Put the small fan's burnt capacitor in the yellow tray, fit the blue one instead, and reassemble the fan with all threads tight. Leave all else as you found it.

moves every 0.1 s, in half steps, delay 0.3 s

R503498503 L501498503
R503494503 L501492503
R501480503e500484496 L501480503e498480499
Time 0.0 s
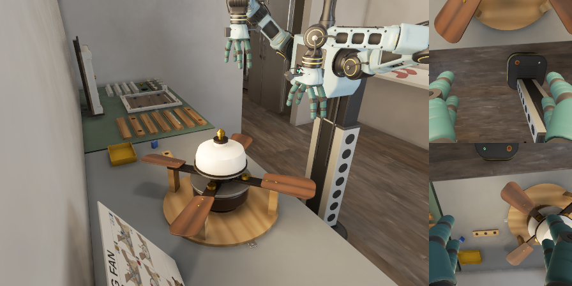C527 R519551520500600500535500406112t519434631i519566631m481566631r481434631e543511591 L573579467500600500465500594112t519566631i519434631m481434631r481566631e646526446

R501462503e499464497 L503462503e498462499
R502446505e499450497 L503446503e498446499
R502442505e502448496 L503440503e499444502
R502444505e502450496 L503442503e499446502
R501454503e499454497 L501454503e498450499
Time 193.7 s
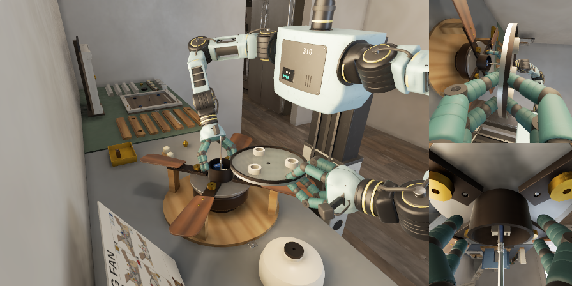C527 R501620449524582447591501542092t519446631i519554631m481554631r481446631e484545548 L540584374440526576483403519000t519510629i519494630m481493629r481509630e634534364

R487440571503462528500e525466560 L432494620504522502500
R481488604504442539500 L432494620504520502500
R478530624505428546500 L432494620504520502500
R478552631508424545500 L433498621505520503500
R478562631509422544500 L437514614505518503500
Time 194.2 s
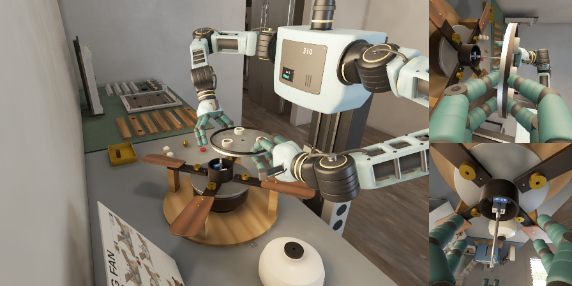C527 R498603462521586452579514560092t519446631i519554631m481554631r481446631e489537563 L523583403456524586487403521000t519510629i519494630m481493629r481509629e620545359

R478566631509422542500 L446532598505516503500
R478566629511420538500 L464548565
R478566629515420535500 L485552533504504502500e459530508
R478566629515418533500 L498538510e483514503
R478566629516418532500 L502518501e493506501
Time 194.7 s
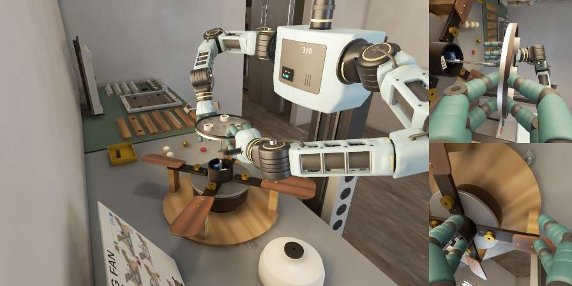C527 R493615489515593466529529591092t519446631i519554631m481554631r481446631e499539577 L511587426468521592491402519000t519510629i519494630m481493629r481509629e603556358

R478566629518418528500 Lm500534475e497502501
R478566629520418524500
R477566628519416520500
R478562624520418518500
R483552604517432515500
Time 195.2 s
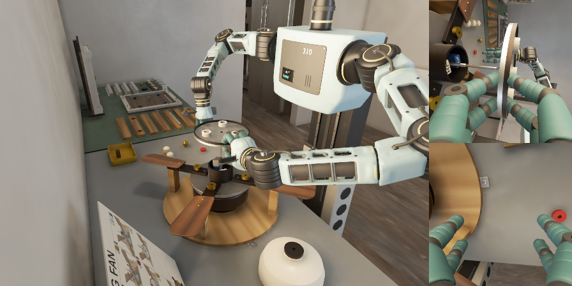C527 R487630518507598484462518591092t519446631i519554631m481554631r481446631e512542588 L509593428469520593491402518000t519510629i519494630m481493629r481509629e598559359

R489540581516448509500
R494522546510470507500 L504498500
R499510522505486503500
hold
hold
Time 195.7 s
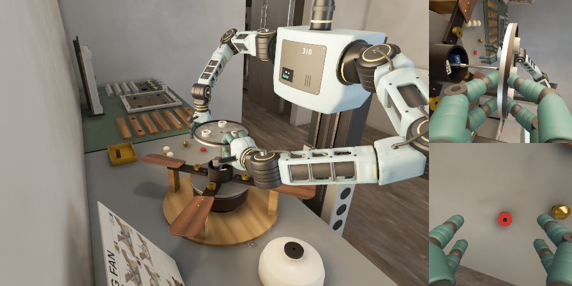C527 R483642542501600498420502560092t519446631i519554631m481554631r481446631e519542592 L509593428469520593491402518000t519510629i519494630m481493629r481509629e598559359

hold
hold
hold
R503498499 L503498499
R503498497 L503498497
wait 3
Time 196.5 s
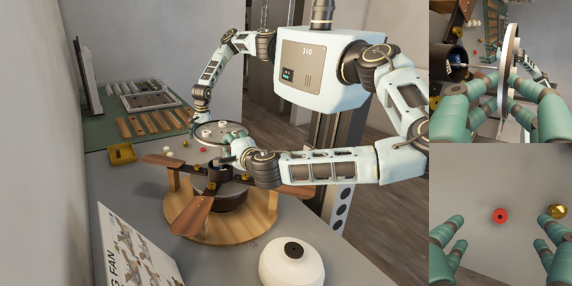C527 R483643543500600500418500557092t519446631i519554631m481554631r481446631e520542592 L510593428469520593491402518000t519510629i519494630m481493629r481509629e598559359

R502506501t500506500i500495500m500494500r500506500 L500504500500500500500
R502512501t500512500i500489500m500488500r500512500 L499510502498500499500
R502518501t500512500i500489500m500488500r500512500 L499512502
R503518499t500512500i500489500m500488500r500512500 L500512500
R503518499t500512500i500489500m500488500r500512500 L502510501
R503516499t500512500i500489500m500488500r500512500 L504510502
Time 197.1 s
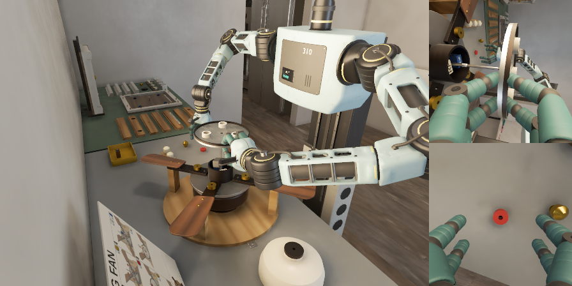C527 R483645543500600500418500557078t519454631i519548631m481547631r481453631e518543592 L509594428469521593491402519000t519510629i519494630m481493629r481509629e597560359

R502516501t500512500i500488500m500488500r500512500
R502516501t500512500i500488500m500488500r500512500 L503502499
R502518501t500511500i500488500m500488500r500512500
R502518501t500505500i500488500m500495500r500507500
R502518501t500504500i500494500m500494500r500505500
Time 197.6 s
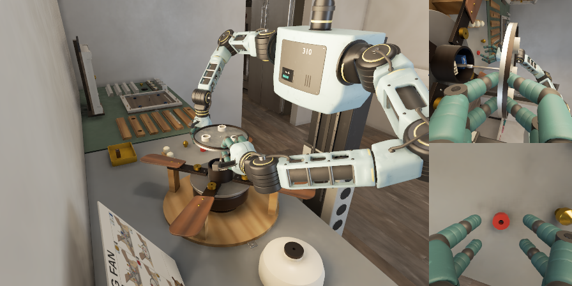C527 R483649543500600500418500557048t519470631i519534631m481532631r481468631e516543590 L509597428469521592491402519000t519510629i519494630m481493629r481509629e597561360

R502516501t500501500m500499500r500501500
R503516499t500505498i500495498m500493498r500506498 Li500535473m500534473r500461465
R500516500t500501500i500498500m500499500r500501500
R500516500t500505499i500492498m500492498r500507498
R502516501t500507498i500487496m500488496r500512496
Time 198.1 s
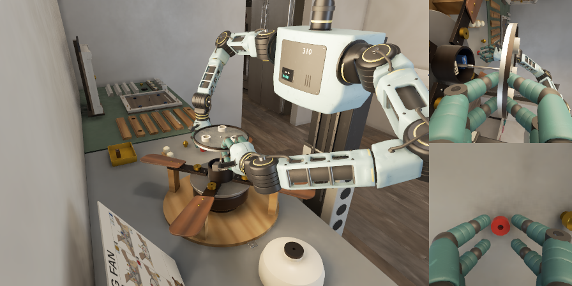C527 R483653543500600500418500557025t519480631i519522631m481522631r481478631e513544589 L509597428469522592491402520000t519510629i519494630m481493629r481509629e597561360

Rt500498500i500501500m500500501r500500501
R502504501t500496501
R503500499
Rm500504501
hold
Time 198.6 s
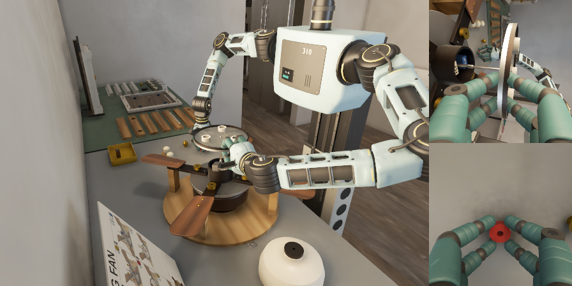C527 R483657543500600500418500557009t519487629i519512629m481512629r481487629e511545587 L509597428469522592491402520000t519510629i519494630m481493629r481509629e597561360

Rt500504500i500496501m500494500r500505500 L502500501
Rm500494500 L502512501
Rt500505500r500506500 L502524501
Rt500505500i500495500m500494500r500506500 L503534499
Rt500505500i500494500m500494500r500505500 L504536500
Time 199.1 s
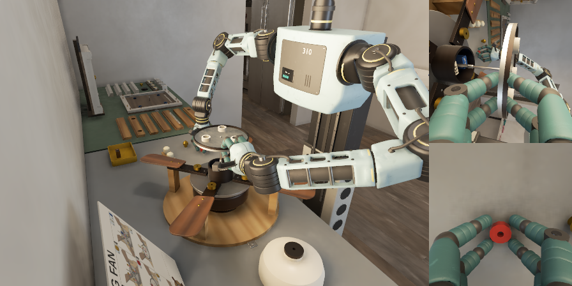C527 R483657543500600500418500557018t519483631i519518631m481516631r481483631e511546587 L509597428469522592491402520000t519510629i519494630m481493629r481509629e597561360

Rt500505500i500494500m500494500r500506500 L504536500
Rt500505500i500494500m500494500r500506500 L502534501
Rt500505500i500494500r500506500 L502536501
Rt500505500i500499500r500501500 L502534501
Rt500505498i500491496m500491496r500509496 L503536499
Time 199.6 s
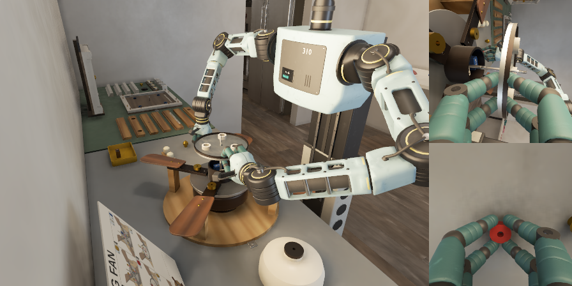C527 R483657543500600500418500557004t519490631i519510632m481509632r481491631e511546587 L509605428469521593491402519000t519510629i519494630m481493629r481509629e596564361

Rt500510495i500484492m500483492r500517492 L503536499
R502496501t500513493i500477488m500477488r500523488 L502534501
R502490501i500480489m500480489r500520489 L502532501
R503486499i500481490 L504522502
R503484499m500483490
